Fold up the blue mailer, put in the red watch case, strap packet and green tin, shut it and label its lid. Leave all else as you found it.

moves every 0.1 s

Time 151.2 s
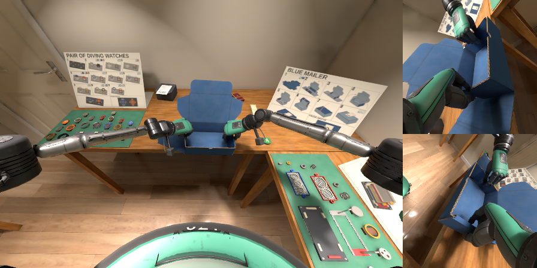C548 R532635356503598521401501510007t513528625i517555623m506547561r490543556l478542551e598562281 L477629362501590543411520460000t515459624i517448625m506455563r490457556l478458551e395560283 E500548

R510522499498499507500i499501500
R510522499498500507500t503517496
R510523499498500507500
R510523499498500506500
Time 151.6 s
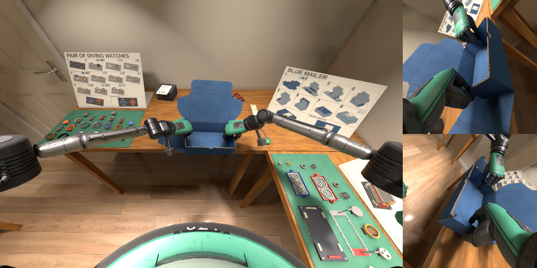C548 R532635356497598521401495509010t513527625i516557623m506547561r490543556l478542551e598563280 L477629362501590543411520460000t515459624i517448625m506455563r490457556l478458551e395560283 E500548

hold
hold
R510518499t502514497m500499501
R510513499t501505499i500499500m500500501
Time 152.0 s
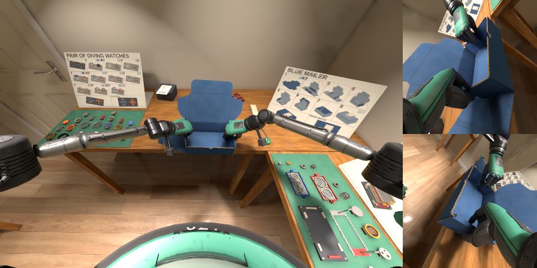C548 R532635356497598521401495509011t513527625i516558623m506547562r490543556l478542551e599563279 L477629362501590543411520460000t515459624i517448625m506455563r490457556l478458551e395560283 E500548

R510508499t500499500i500501500
R508503499498500504500
hold
R503503499
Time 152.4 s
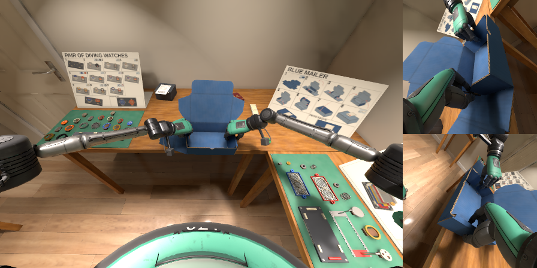C548 R533634354495598519401493509015t512524626i516560623m506548562r490543556l478542551e599563277 L477630361501591542410519460000t514459624i517448624m506455563r490457556l478458551e394560282 E500548

Rt501501500i499500500m500499501r500500501l500500501
Ri499500500
Rt501502499i500499500
Rt502502499i500499500m500498502
R500503499500500497500i500501500
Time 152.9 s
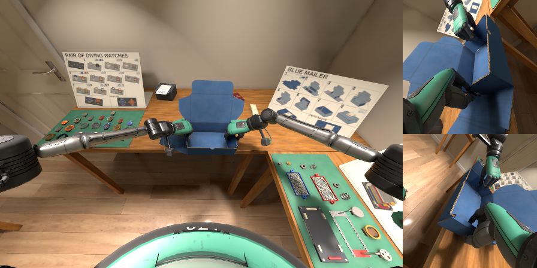C548 R533634354494598519401492510015t512524625i516560623m506548562r490543557l478542552e599563277 L477630362501591542410519460000t514459624i517448624m506455563r490457556l478458551e395560282 E500548

R497503499500500491500
R495502499500500486500
R494501499500500483500t503506499i500505502m500497512r500498509l501497508
R494499500500500483500t502510498i500501501m500497509r500498508l501497507
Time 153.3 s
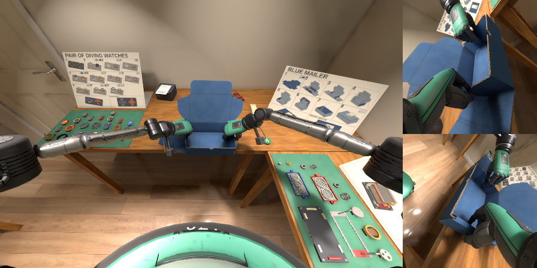C548 R532635354510598519401509509013t514526625i516563624m506544567r490542559l478541554e597560280 L476630362501591542410519460000t515459624i517448624m506455563r490457556l478458551e394560282 E500548

R494499500500500483500t502512497i501495499m500499503r500499503l501499502
R494499500500500483500i501491498m500500497r500500497
R494499500501500483500t500505499e484489517
R496499500501500487500t499502500i500496499m500500497r500500497l500500498 Lt514469484i504522489
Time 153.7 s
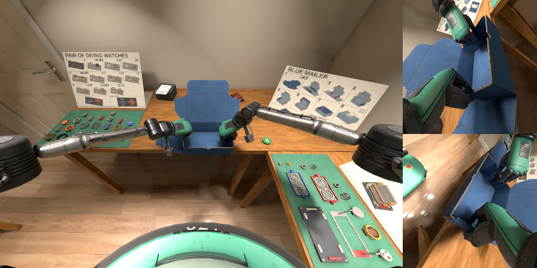C548 R531635354533592520406532509003t516534623i516561624m506543569r490541562l479540556e591556287 L476630362500591542411519460000t516459624i517448624m506455563r490457556l478458551e394560282 E500548

R498499500500500493500t499500501i500499500m500500497r500500497l500500498
Ri499500500r500501498l500501498
Rt500499500i500501500m500501499 Lt513470483i504523488
Rt500507498i501492498m500501501r500501501l500500501
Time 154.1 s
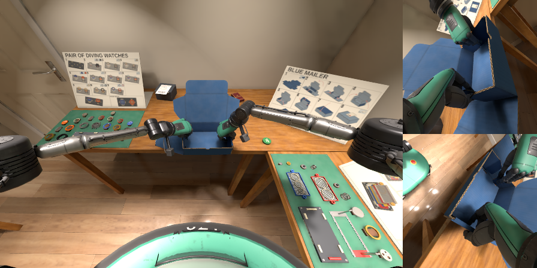C548 R531634354539590520408538510004t515533624i515562625m507544567r490541559l479540554e590555288 L476630362500591542411519460000t517459624i517447625m506455563r490457556l478458551e394560282 E500548

Rt501517494i503482493l500500501
Rt503526489i505473488m500500499r500501499l500501499
Rt503523490m500500497r500501497
Rl500501498
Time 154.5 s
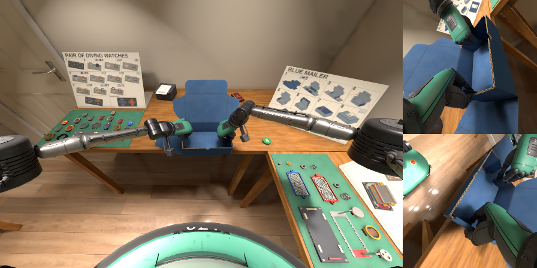C548 R531634354539590520408537509000t515538623i516558623m507544566r490542558l478541553e590555288 L476630362500591542411519460000t517459624i517447625m506455563r490457556l478458551e395560282 E500548

Rt503523490m500500497r499501498l500501498
R501501500m500500498
R501501500500500499500
hold
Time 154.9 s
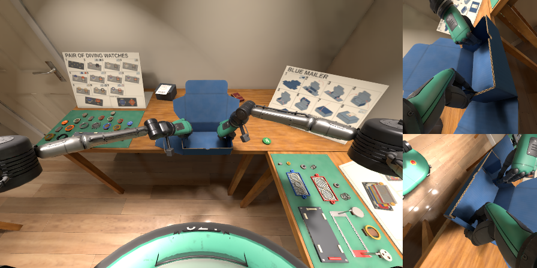C548 R531634354538590520408537509000t515538623i516558623m507545564r489543557l478542551e590555288 L476631362500591542411519460000t517459624i517447625m506455563r490457556l478458551e394560282 E500548

hold
hold
R500501500
hold
hold
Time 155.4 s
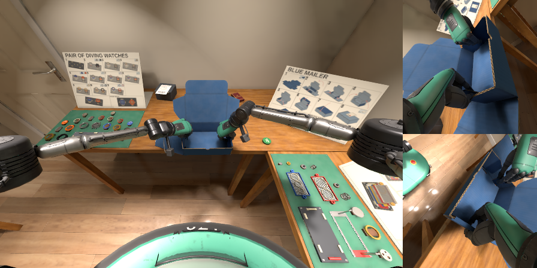C548 R531635354538590520408537509000t515538623i516558623m507545564r489543557l478542551e590555288 L476631362500591542411519460000t517459624i517447625m506455563r490457556l478458551e395560282 E500548

hold
hold
R500501499
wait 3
R501501500500500502500 Lt512470484
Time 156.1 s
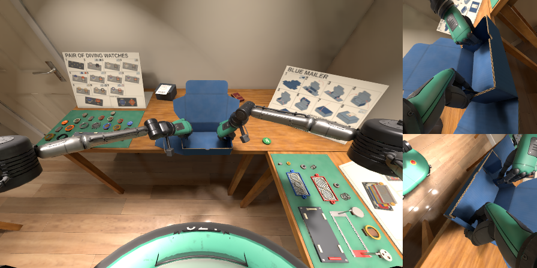C548 R531635354538590520407537509000t515538623i516558623m507545564r489543557l478542551e590555288 L476631362500591542411519460000t517459624i517447625m506455563r490457556l478458551e395560282 E500548

R502504500500500506500
R503506500500500510500
R504508500501500512500
R504509500501500513500
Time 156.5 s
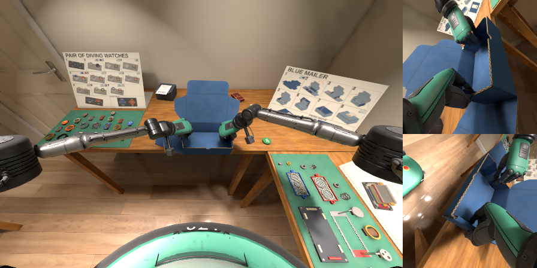C548 R531636355527594520404525509000t515536623i517555623m507546563r489543557l478542551e593558286 L477630362501591542411519460000t516459624i517447625m506455563r490457556l478458551e395560282 E500548

R505511499500501513500
R506512499500501513500t503527488i504482491m500498500r500500499
R507513500500500514500
R508514500500500512500
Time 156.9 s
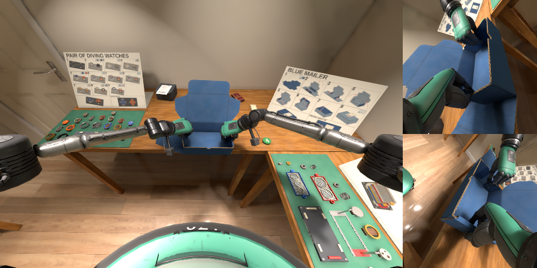C548 R530636355510597522401508509002t514531624i517549621m506547563r490543556l478542551e596560283 L477629362501591542411520460000t516458624i517447625m506455563r490457556l478458551e395560283 E500548

R509514500499500508500
Ri503487493
Rm500498500
hold
Rt504530488i502488494
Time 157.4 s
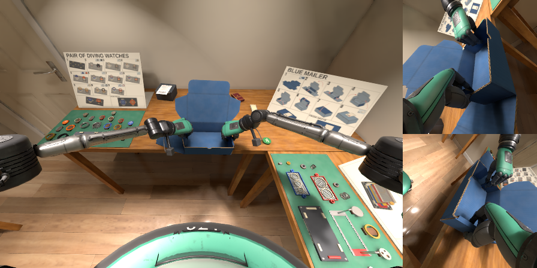C548 R530636356508597522401506510002t514531624i518549621m506548563r490543556l478542551e597561282 L477629362501591542411520460000t516458624i517447625m506455563r490457556l478458551e395560283 E500548

R508516500498500507500t504527490i502490495
R508518500498500509500t504525491i501492496
R509519500497500510500t503524491i498494496
R509519500497500510500t503524492i500494497m500497500
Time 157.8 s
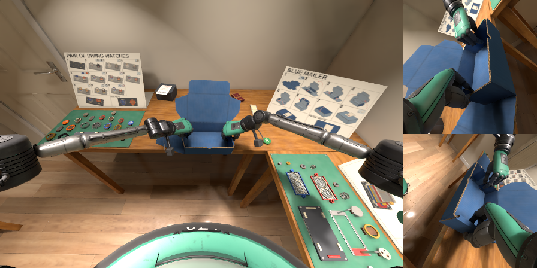C548 R530636356501598522400499509004t513530624i518548620m506548564r489544555l478542551e597563281 L477629362501591542411520460000t516458624i517447625m506455563r490457556l478458551e395560283 E500548

R509519500497500508500i500496498
Rt504524492
Rm500498500
Rt504524493i501497499
hold
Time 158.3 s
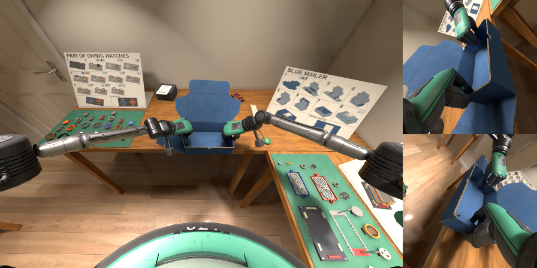C548 R530636356499598522400497509005t513529624i518548621m506549564r489544555l478542551e597563280 L477629362501591542411520460000t516458624i517447625m506455563r490457556l478458551e395560283 E500548

Rt503522494i500499499
R509520500497500505500t503520494i499500499
Rt503519495i499500500
R510521500497501505500i500501500
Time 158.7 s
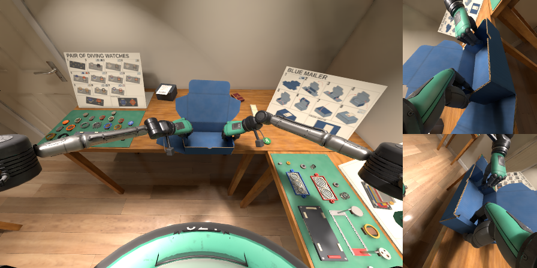C548 R530636356497597522400495509006t513528624i517550621m506549564r489544555l478542551e597564280 L477629362501591542411520460000t516458624i517447625m506455563r490457556l478458551e395560283 E500548

R510521501496501505500t503518495
Ri500501500
R510521500496500505500
Rt503518496
